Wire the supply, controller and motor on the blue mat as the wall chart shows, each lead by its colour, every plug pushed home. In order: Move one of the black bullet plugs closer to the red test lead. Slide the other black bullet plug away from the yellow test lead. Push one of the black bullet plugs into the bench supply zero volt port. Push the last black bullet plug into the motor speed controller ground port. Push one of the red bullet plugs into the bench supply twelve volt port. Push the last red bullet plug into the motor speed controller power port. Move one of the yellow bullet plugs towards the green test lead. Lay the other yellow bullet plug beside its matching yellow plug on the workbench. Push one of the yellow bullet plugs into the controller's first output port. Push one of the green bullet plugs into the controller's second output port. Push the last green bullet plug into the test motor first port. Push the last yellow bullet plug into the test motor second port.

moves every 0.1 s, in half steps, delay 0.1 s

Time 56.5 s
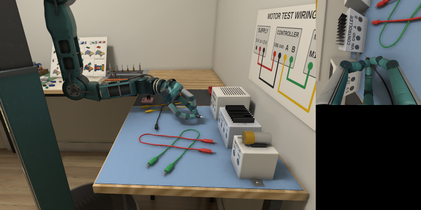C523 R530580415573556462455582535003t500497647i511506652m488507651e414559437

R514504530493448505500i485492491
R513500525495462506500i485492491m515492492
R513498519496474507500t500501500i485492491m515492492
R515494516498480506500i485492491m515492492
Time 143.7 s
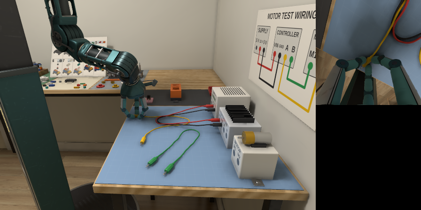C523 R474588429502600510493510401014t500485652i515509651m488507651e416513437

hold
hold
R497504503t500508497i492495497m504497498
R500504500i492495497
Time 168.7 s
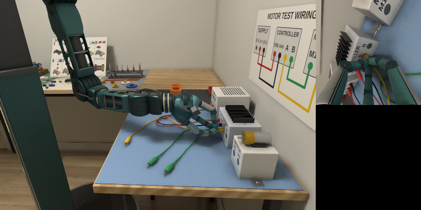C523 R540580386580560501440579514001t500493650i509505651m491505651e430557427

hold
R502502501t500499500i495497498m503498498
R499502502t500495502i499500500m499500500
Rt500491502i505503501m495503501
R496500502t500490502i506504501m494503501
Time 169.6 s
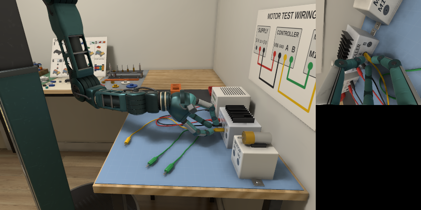C523 R536577386581559501441580514020t500482652i516509652m484509652e427558429

R475474444497526492500t500497500i502501500m498501500
R481490428497538492500
R491508428498546496500
R501522440498548499500
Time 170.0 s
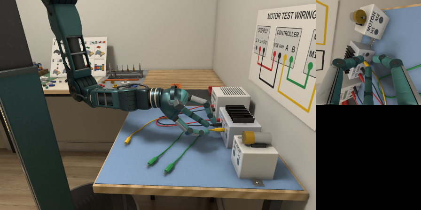C523 R532572372581555481450583525026t500479652i518511652m482511652e425558430

R504520461499538502500
R501512480499524502500
R503500487498518499500
R502502489500518500500
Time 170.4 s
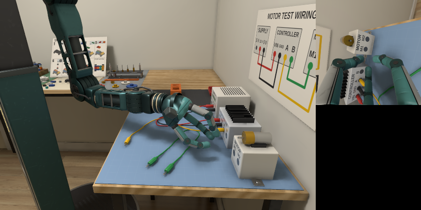C523 R532576365575555463456583535026t500478652i518511652m482511652e427558430

R502508489503516503500
R502510489502518504500
R503504484503528505500
R501500480505542504500
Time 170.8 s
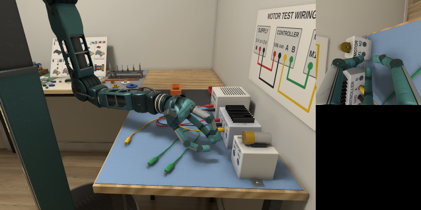C523 R532577362569556454461582541026t500478652i518511652m482511652e429557430

R499500480506550505500
R494498482508550507500
R492500485508550509500
R489500488508552509500
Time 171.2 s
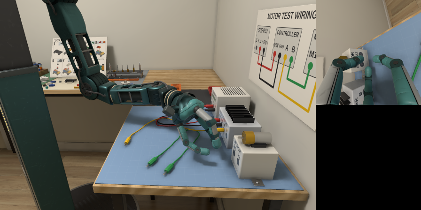C523 R531577357544562435476578558026t500478652i518511652m482511652e441554428

R487500491505552510500
R482498493505552510500
R480496493501552508500
R477492493499552507500
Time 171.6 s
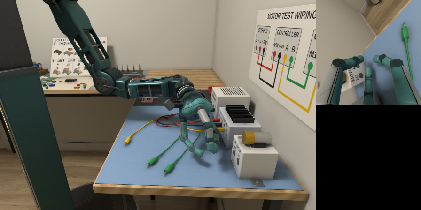C523 R527577354513566426496575566026t500478652i518511652m482511652e457548426

R476488495498550506500
R473484495496550505500
R473482498496546505500
R473482501498538506500
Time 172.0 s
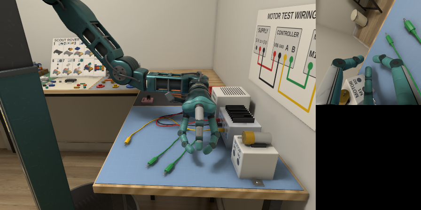C523 R520574353482564425517577562026t500478652i518511652m482511652e473536423

R476486500499530504500
R482488500497522503500
R487492499499512502500
hold
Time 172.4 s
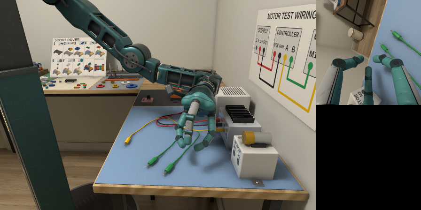C523 R516572353467562429526579556026t500478652i518511652m482511652e479529421

hold
hold
hold
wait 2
R483512498
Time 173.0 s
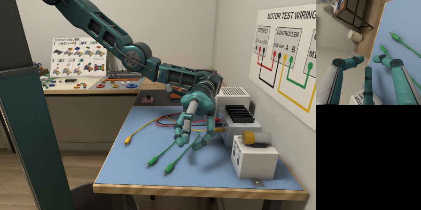C523 R515571353465562430527579556026t500478652i518511652m482511652e479528420

R463524497500498500500
R451540495
R453548496497496500500
R467548498
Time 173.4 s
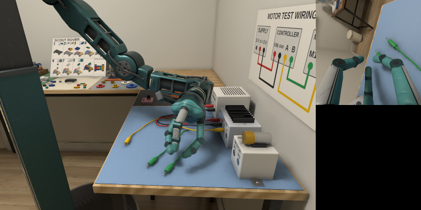C523 R507578353466562429527579556026t500478652i518511652m482511652e472536421

R483542498500500500500
R494530500
R499520502t500502500i498499500m502499500
R500512500t500508500i493496500m507496500
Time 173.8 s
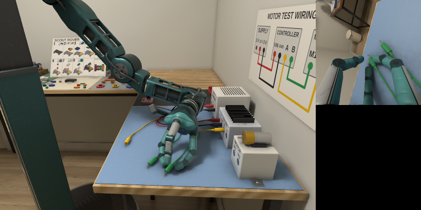C523 R504586352467561428526579556026t500479652i518511652m482511652e469538421

R500506500t500501499i498499499m502499499
R500506500t500505498i494496497m506496497
Rt500508497i490494495m510494495
R500504500t500509497
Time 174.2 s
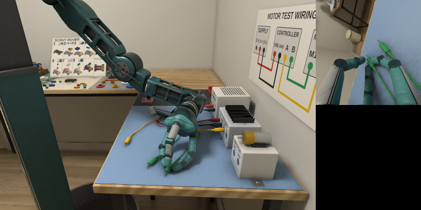C523 R504587352467562429526579556012t500486651i513507651m487507651e471537421

R500504500
hold
hold
hold
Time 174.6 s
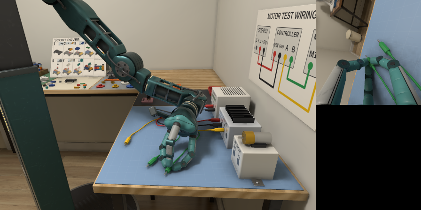C523 R504587352467561429526579555007t500491648i512507651m488507651e471537421

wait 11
R500490500t500501500i490494495m510494495
R504478498500498500500t500504498i487492492m513492492
R519466490500488500500m514492492
R537464482501476498500i486492492
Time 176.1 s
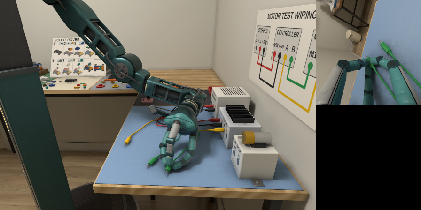C523 R505584352468562428525579556005t500494648i512507651m488507651e468539422

R549474477503462497500
R556486475503450497500
R558494476500444497500
R557500480498442496500
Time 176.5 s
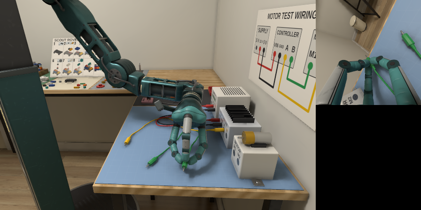C523 R517579347492564423508577563004t500495647i512507651m488507651e460545423

R551504484498442496500
R546506487498442496500
R536506489497442495500
R528506495497440495500
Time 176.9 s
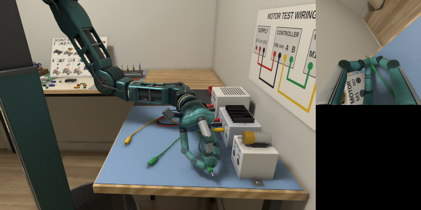C523 R528580344522563425486578561004t500495647i512507651m488507651e452550423

R516504506497440495500
R504502517498442496500
R497502531501442496500
R495500543500442494500
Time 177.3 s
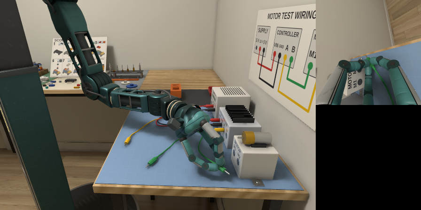C523 R532581346556560444462580547004t500495647i512507651m488507651e437555423

R491498556500442497500
R492498564503442500500
R497500574506442502500
R503498576506446500500
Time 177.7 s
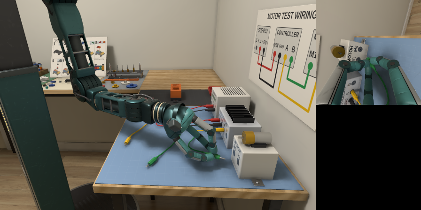C523 R531580359575560473446580528004t500495647i512507651m488507651e430557424

R509498572507452498500
R514498563507460498500
R515496547506470500500
R512498535504480501500
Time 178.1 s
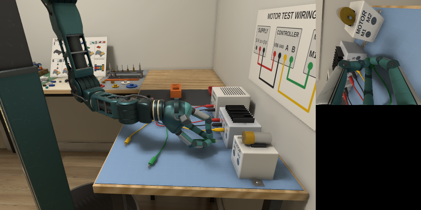C523 R533580375580560502440579512004t500495647i512507651m488507651e431556423

R507498517502490501500
hold
R500498500
hold
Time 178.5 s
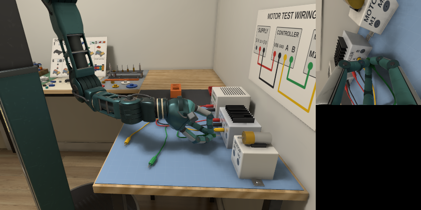C523 R535580378579561508439579509004t500495647i512507651m488507651e432556422

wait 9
R502500501
R510500501t500502499i484491490m516491490
R516500500501502498500t500503498i483490489m517490489
R517500499
R514500499500502500500t500502499
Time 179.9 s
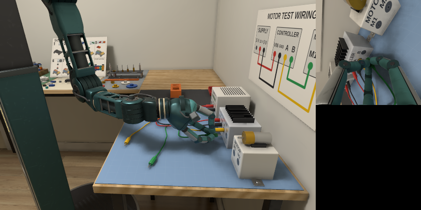C523 R537580378580560508440579510003t500497646i511507651m489507651e433556421

R513500498t500501500
R511500499
R511500499
R510500501
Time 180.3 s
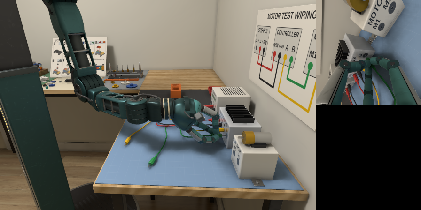C523 R540580378580560507439579510002t500497646i511507651m489507651e435555420

R510500501
R511500499
hold
R507500501
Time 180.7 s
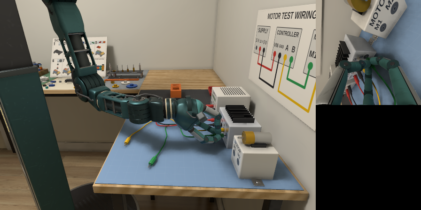C523 R541580378580560507439579510002t500497646i511507651m489507651e436555420

R506498500
hold
R506500500
hold
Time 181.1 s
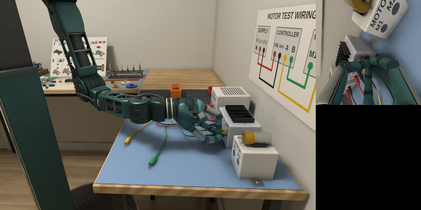C523 R541579377580560507439579511002t500497646i511507651m489507651e436555420

hold
R503500500
R500502500t500497501i488493493m512493493
R499502502t500490505i497498499m503498499
R496500502t500486506i503502501m497502501
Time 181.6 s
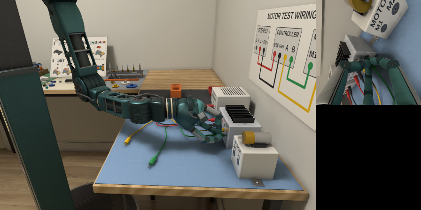C523 R541580378580560507439579510003t500496646i511507651m488507651e436555420

R492502503500504500500t500488506i504502502m496502502
R486506504500506500500i504502501m496502501
R483506504500508497500t500497501m497502501
R483506501500508497500t500499500
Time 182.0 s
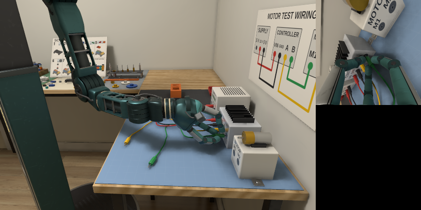C523 R539580378580560504440579512018t500483653i516509653m486508652e433556422

R490504502i499500500m497502501
hold
hold
Rt500503500i498499500m501499501
Rt500506500i496497500m504498500
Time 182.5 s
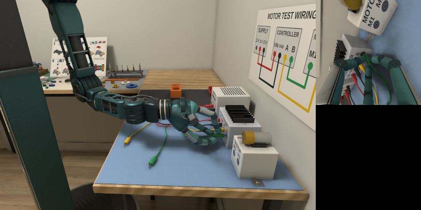C523 R537581378581559502441580514019t500482653i515509653m484509652e432556424

Rm505497500
Rt500505500i495497500m505497500
Rt500506497i492496496m508495496
Rt500507497i492495496m508495496
